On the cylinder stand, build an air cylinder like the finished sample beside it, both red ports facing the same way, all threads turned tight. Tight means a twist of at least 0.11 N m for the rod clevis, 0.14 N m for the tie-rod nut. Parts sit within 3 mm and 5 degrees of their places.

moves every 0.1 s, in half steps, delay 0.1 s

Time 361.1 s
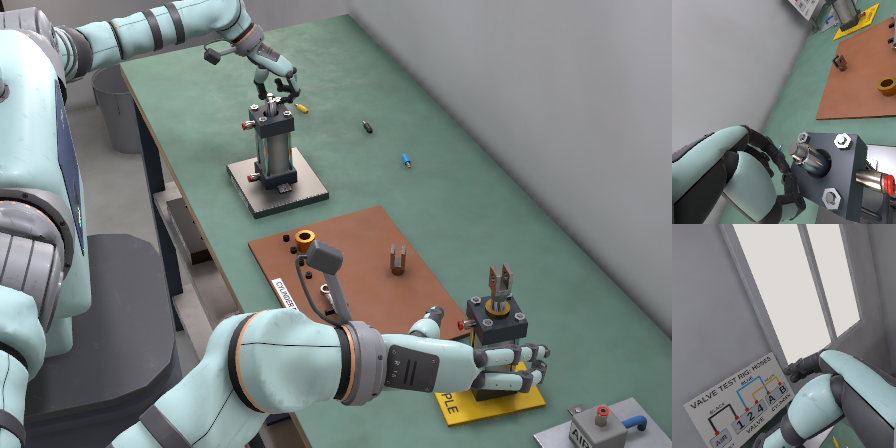C538 R524641397556539574581496441081t513490603i518589604m503590605e424652340 L463722629501600501402501518004t515473591i517452591m506462559e379678597

hold
Li498508496
Lt497499500i502500500
Lt496501500i503497500
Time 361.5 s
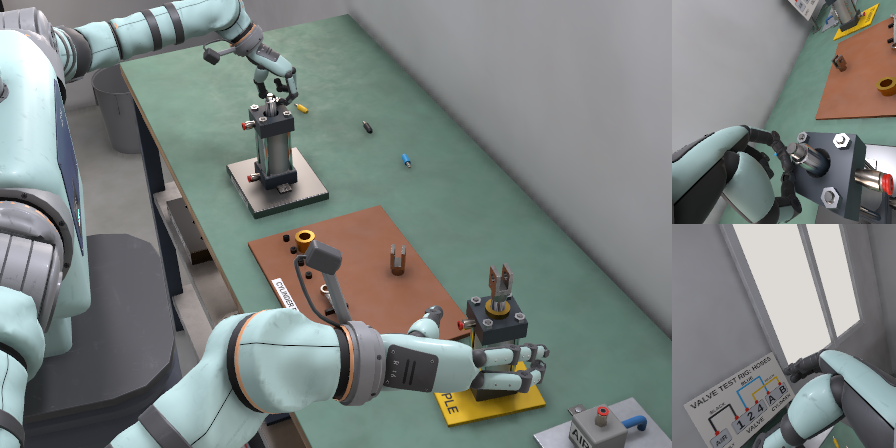C538 R524641397556539574581496441081t513490603i518589604m503590605e424652340 L463722628501600501402501518002t512473591i521454591m506462559e379678597

Li503496500
Lt499502499i500495500
Lt504502499i496496499
Lt508502500i492497500
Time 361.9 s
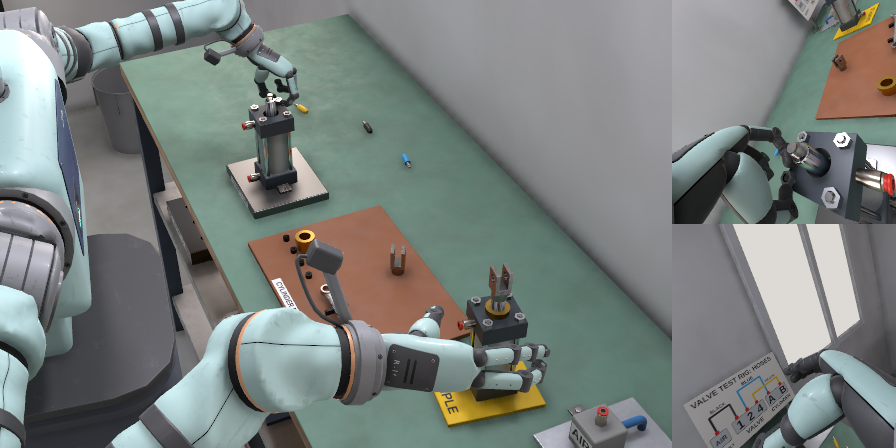C538 R524641397556539574581496441081t513490603i518589604m503590605e424652340 L463722629501600501402501518005t508474591i524451591m506462559e379678597

Lt510502500i493498500
Lt507499500i495501500
Lt503495498i499506498
Lt500491497i501510497
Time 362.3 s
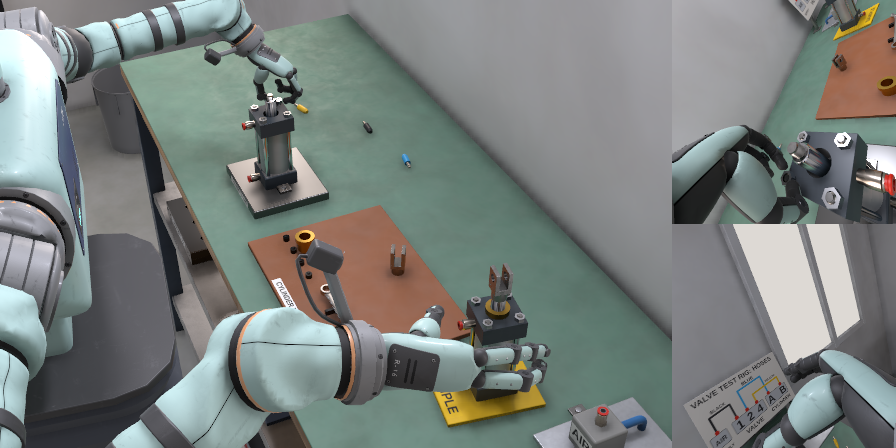C538 R524641397556539574581496441081t513490603i518589604m503590605e424652340 L463722629501600501402501518009t517476590i516448591m506462559e379678597

Lt498491498i502510497
Lt498492498
Lt498492497
Lt498491496
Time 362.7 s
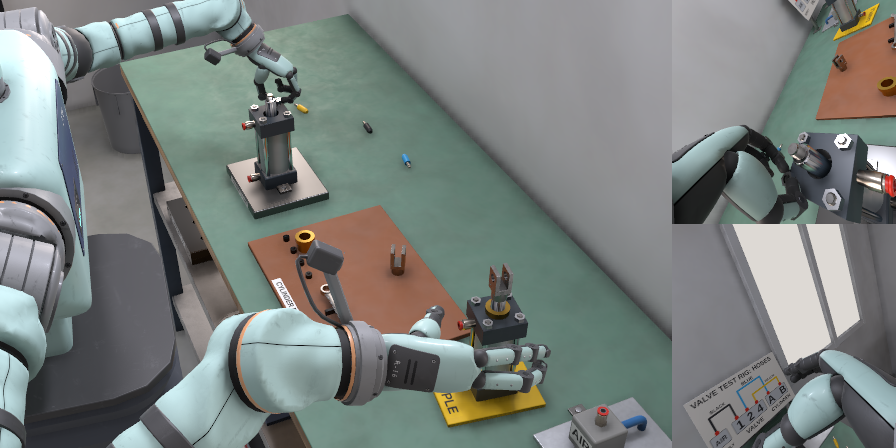C538 R524641397556539574581496441081t513490603i518589604m503590605e424652340 L463722628501600501402501518004t517474591i517452591m506462559e379678597

Lt498491496
Lt498491496i501508496
Lt498490496
hold
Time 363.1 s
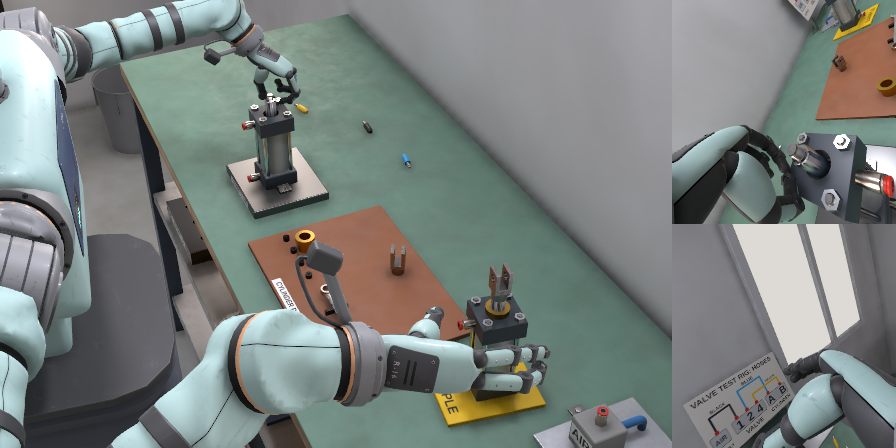C538 R524641397556539574581496441081t513490603i518589604m503590605e424652340 L463722628501600501402501518004t514473591i518453591m506462559e379678597

Li499508496
Lt497498500i502501500
Lt496500500i503499500
Lt495501500i503496500
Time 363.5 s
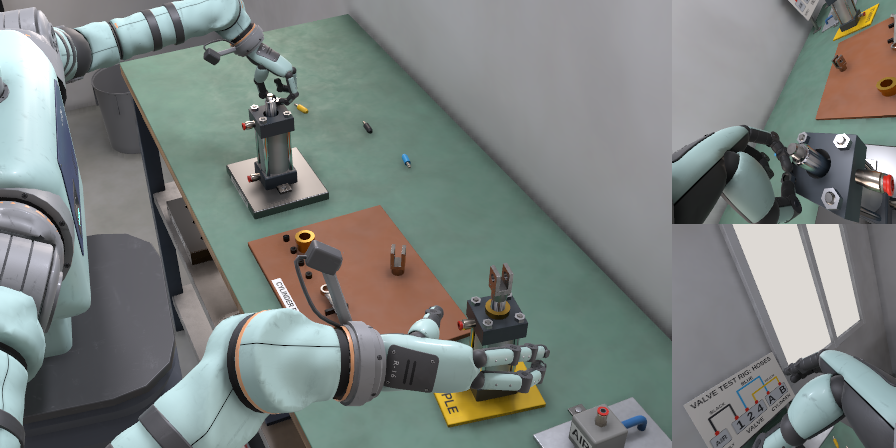C538 R524641397556539574581496441081t513490603i518589604m503590605e424652340 L463722628501600501402501518002t511473591i521454591m506462559e379678597

Lt498502499
Lt503502499i499496500
Lt508502500i494497500
Lt510502500i492497500
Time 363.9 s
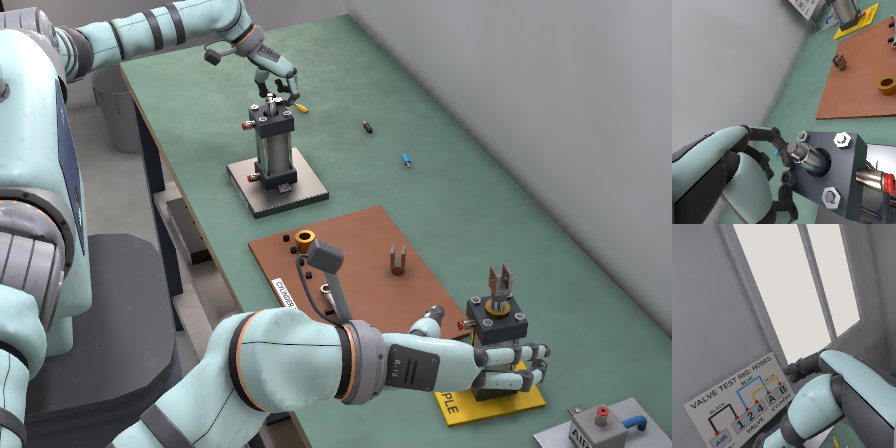C538 R524641397556539574581496441081t513490603i518589604m503590605e424652340 L463722629501600501402501518005t508474591i524450591m506462559e379678597

Lt508500500i494500500
Lt504497499i497504499
Lt501492498i500509498
Lt499490497i501510496
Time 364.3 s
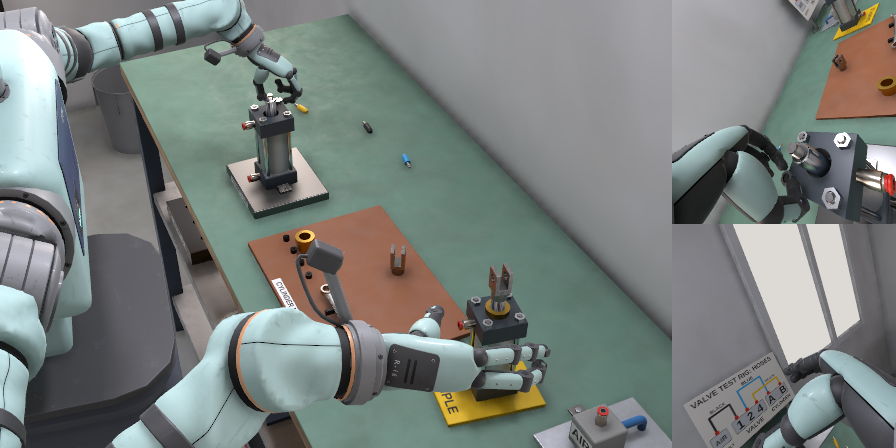C538 R524641397556539574581496441081t513490603i518589604m503590605e424652340 L463722629501600501402501518007t518475590i516449591m506462559e379678597

Lt497492498i501508497
Lt497492497
Li502508496
Lt497491496
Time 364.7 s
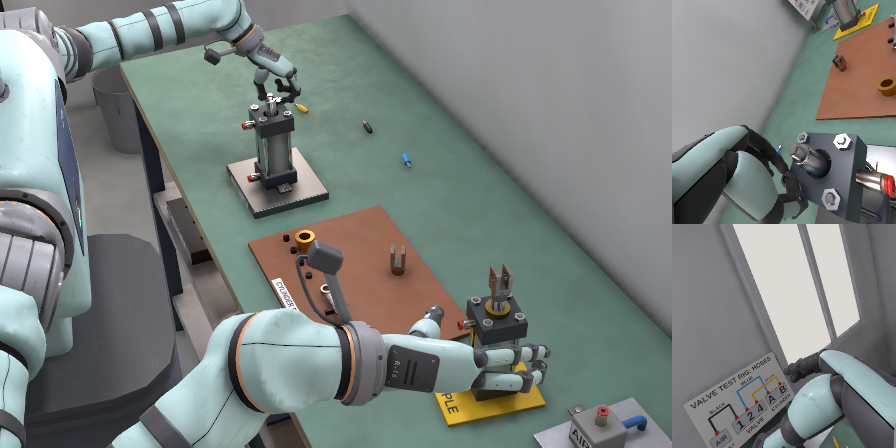C538 R524641397556539574581496441081t513490603i518589604m503590605e424652340 L463722628501600501402501518004t518474591i515451591m506462559e379678597

Lt496491496i502509495
Li502509495
Lt497490496
hold
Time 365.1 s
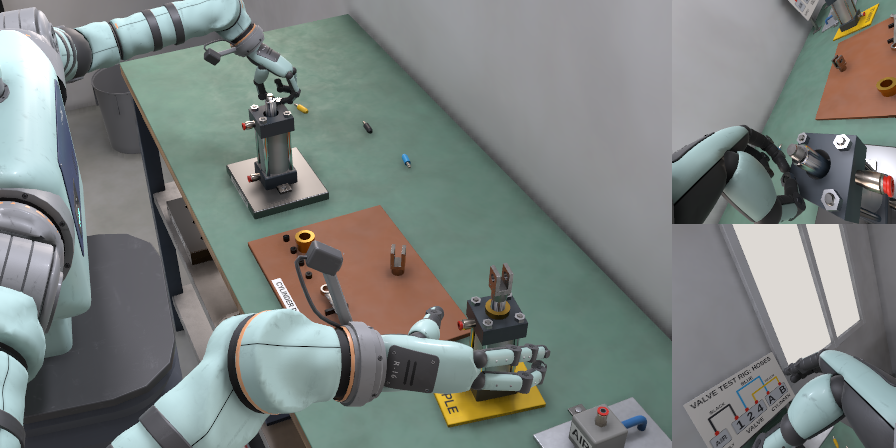C538 R524641397556539574581496441081t513490603i518589604m503590605e424652340 L463722628501600501402501518004t515474591i518452592m506462559e379678597

Li498508496
Lt500493497i498505497
Lt498498499i501501499
Lt496501499i503497500
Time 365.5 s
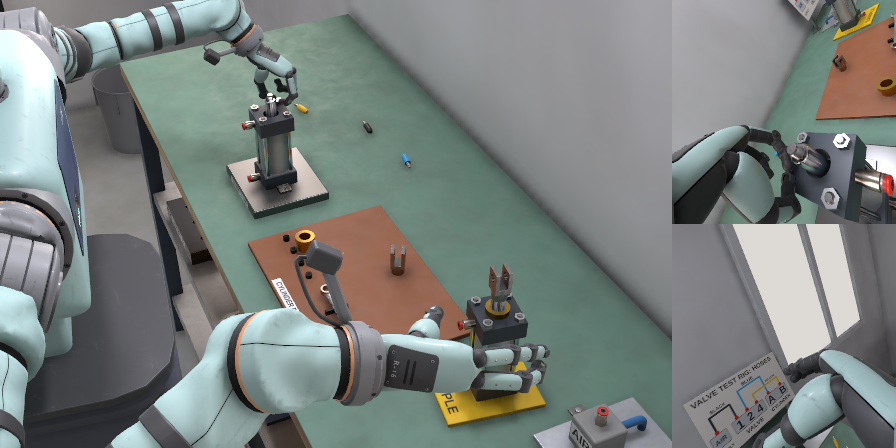C538 R524641397556539574581496441081t513490603i518589604m503590605e424652340 L463722628501600501402501518002t511473591i522454591m506462559e379678597

Li503496500
Lt500502499i500495500
Lt505502500i496496500
Lt507502500i493497500
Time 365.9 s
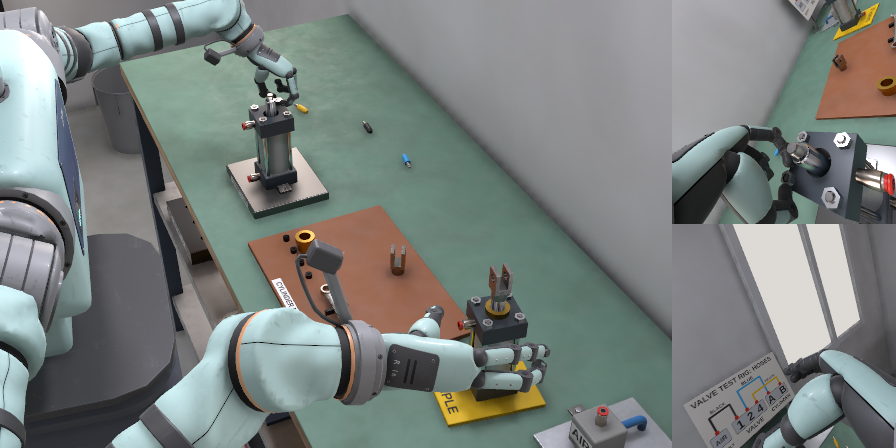C538 R524641397556539574581496441081t513490603i518589604m503590605e424652340 L463722629501600501402501518005t508474590i524451591m506462559e379678597

Lt499500500i501500500
Lt499500500i500499500m500501501
Lt502501500i496497500m499501503
Li494497501
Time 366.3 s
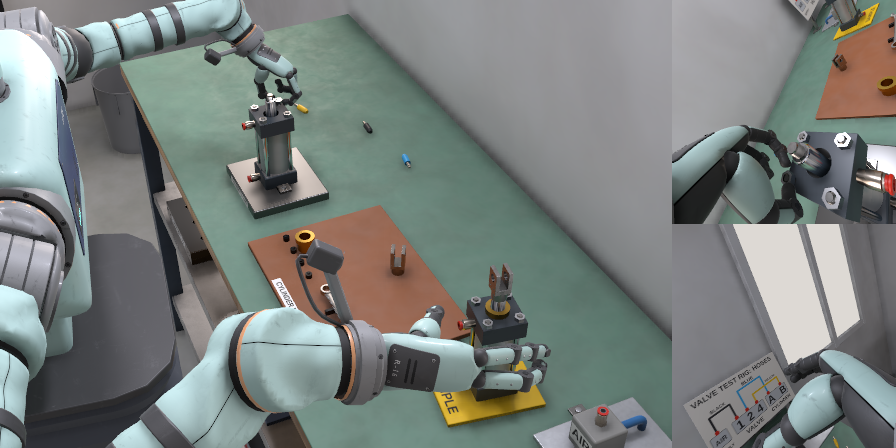C538 R524641397556539574581496441081t513490603i518589604m503590605e424652340 L463722629501600501402501518007t511475590i521448591m506462559e379678597

Lm500501503
L498498499499500502500i498499500
L497500501i499500500
hold
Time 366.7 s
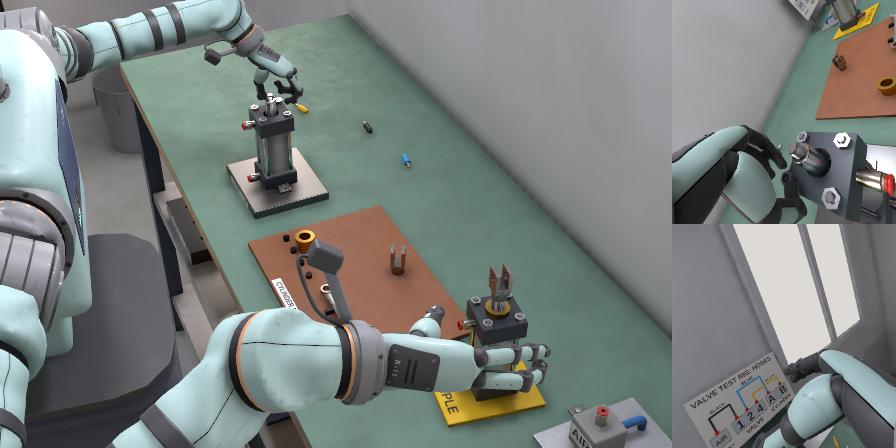C538 R524641397556539574581496441081t513490603i518589604m503590605e424652340 L463722629501600500402501518010t515476590i516445592m505463562e379678597

hold
Lt500499500i500501500
Lt500495500i500505500
hold
Li501505500
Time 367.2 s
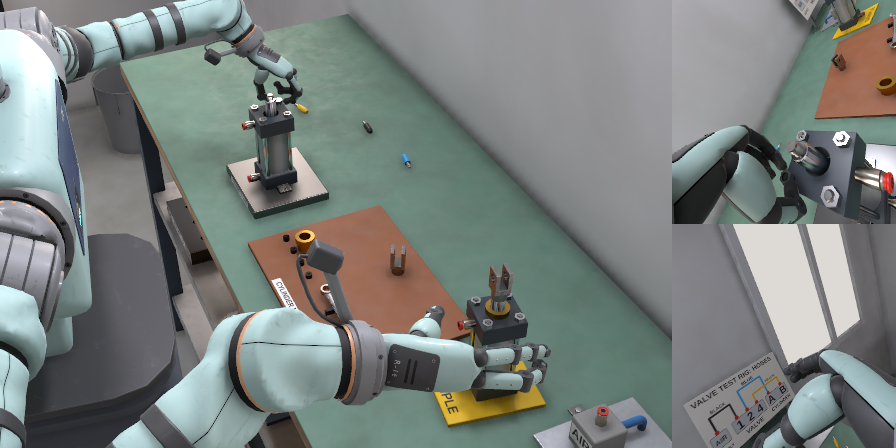C538 R524641397556539574581496441081t513490603i518589604m503590605e424652340 L463723629500600500402500518006t515474590i515448592m506464562e379678597

Lt500502500i501505500
Lt500502499i500501499
Lt500499499i500503498m500500499
Lt500496498i500504497m500500497
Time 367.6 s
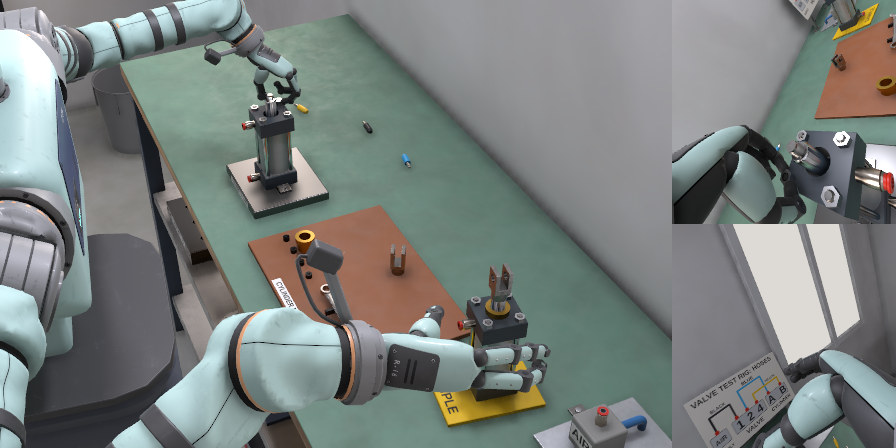C538 R524641397556539574581496441081t513490603i518589604m503590605e424652340 L463722629500600500402500518005t515475590i515451592m506464563e379678597

L498496499t500498499i500502499
Lt500498499i500502499m500500497
Lm500500497
Li500503499
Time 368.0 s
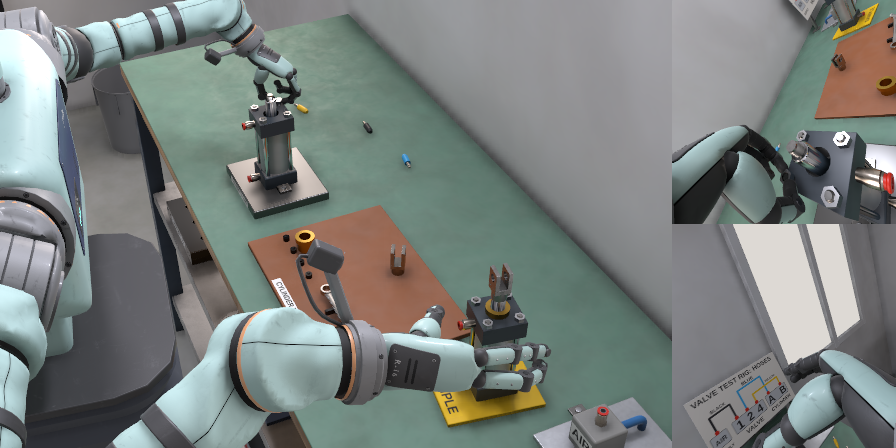C538 R524641397556539574581496441081t513490603i518589604m503590605e424652340 L463723629500600500402500518004t514474590i515451592m506464559e379678597

Lm500500498
Lt501497499i501504498m500500498
hold
Lm500499498
Li501504498
Lt500496499
hold
Li500505498
Lm500500499
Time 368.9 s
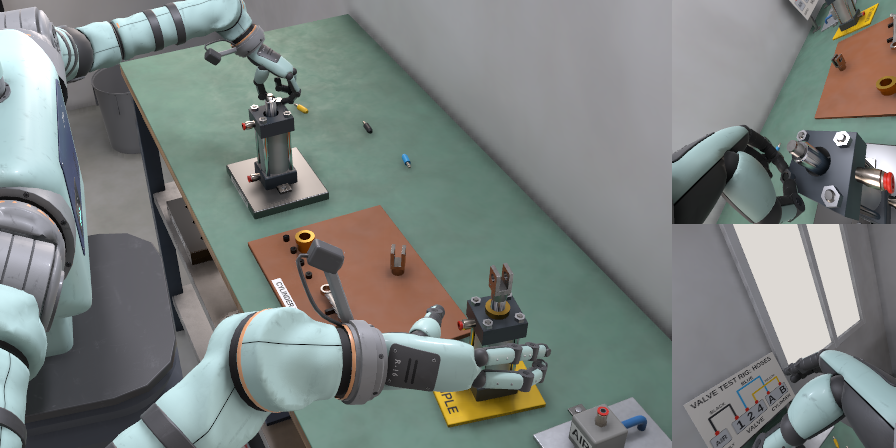C538 R524641397556539574581496441081t513490603i518589604m503590605e424652340 L463723629500600500402500518004t515474590i516451592m506463555e379678597

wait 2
Lt501495498m500500501
Lt500501500i500497500m500500502
Lt500503500i500495500m500500503
hold
Lt501502500m500500502
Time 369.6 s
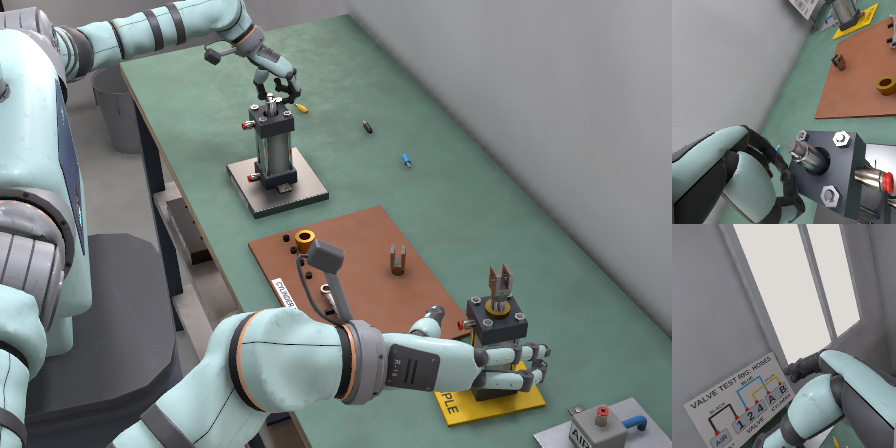C538 R524641397556539574581496441081t513490603i518589604m503590605e424652340 L463722629500600500402500518006t514475590i515449592m506463556e379678597

Lm500500502
hold
Lt501498499i500503499
Lt500494498i500507498m500500501
Lt500491497i501511497m500500501
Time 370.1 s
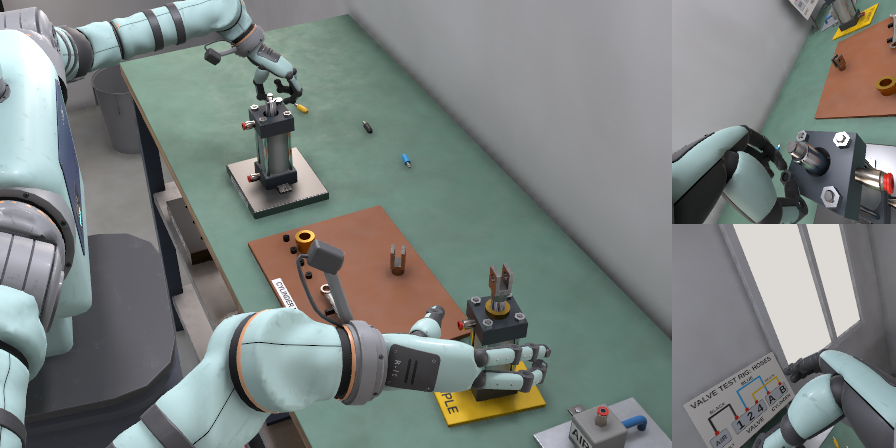C538 R524641397556539574581496441081t513490603i518589604m503590605e424652340 L463722629500600500402500518008t516476590i515448592m506463558e379678597

Lt499491498i502510497
Lt498493498m500500501
Lt498492498
Lt498492497
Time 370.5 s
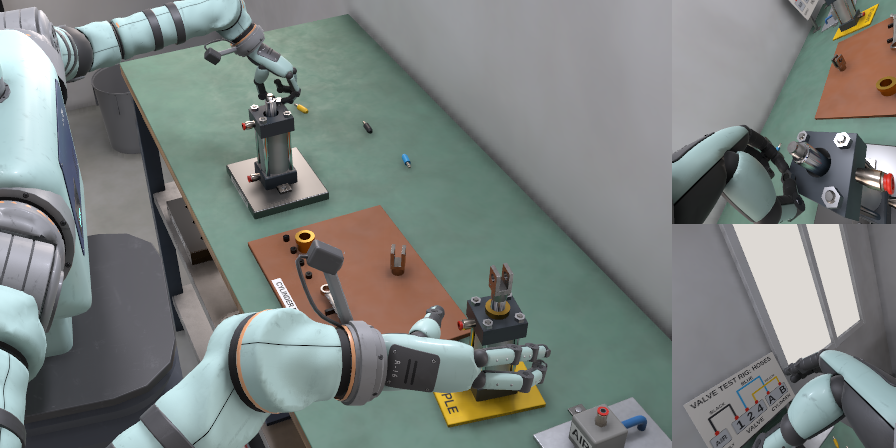C538 R524641397556539574581496441081t513490603i518589604m503590605e424652340 L463722629500600500402500518004t515473590i516451592m506463559e379678597

Lt498492497
Lt498491497i502509496
hold
Lt499491497
hold
Lt497498500i502501500
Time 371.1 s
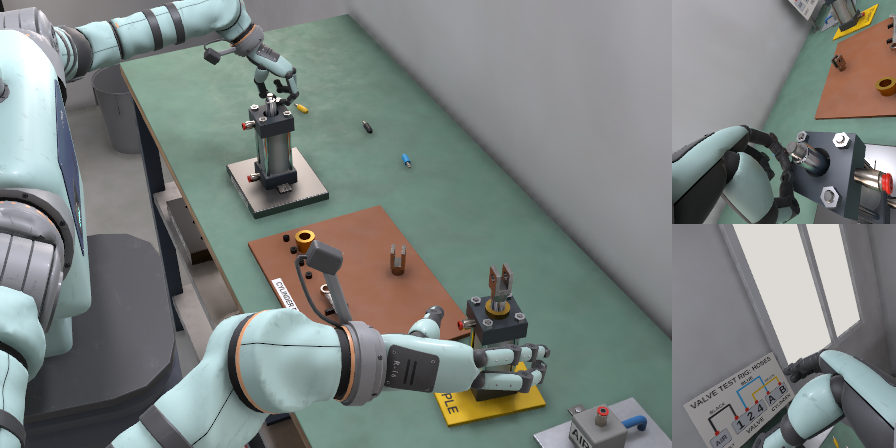C538 R524641397556539574581496441081t513490603i518589604m503590605e424652340 L462722629500600500402500518002t510472590i520453592m506463560e379678597

Lt496501500i504499500
Lt495502500i504497500
Lt498503500i502496500m500500501
Lt503503500i497495500
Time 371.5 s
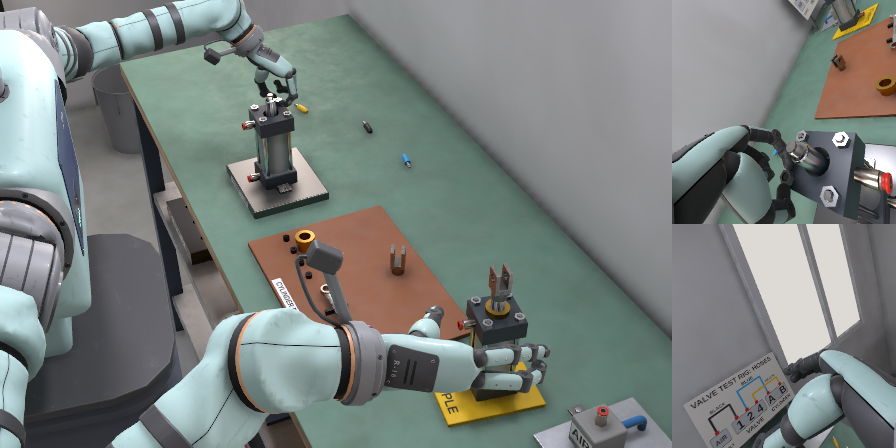C538 R524641397556539574581496441081t513490603i518589604m503590605e424652340 L463722629500600500402500518002t506472590i524452592m506463560e379678597

Lt508503500i493496500
Lt510502500i491497500
Lt508500499i494500499
Lt504497498i498505498
